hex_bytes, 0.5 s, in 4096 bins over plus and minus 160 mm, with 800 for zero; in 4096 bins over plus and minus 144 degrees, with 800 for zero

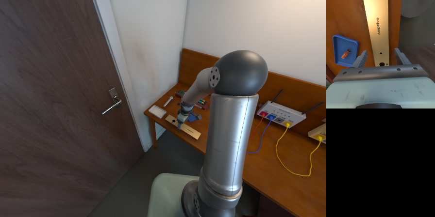R 135 636 431, 0 100 1, -62 0 -79, 80. Camera 1459, 0 75 67, 100 0 0

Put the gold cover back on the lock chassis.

7FE8019CD7FC80480144F
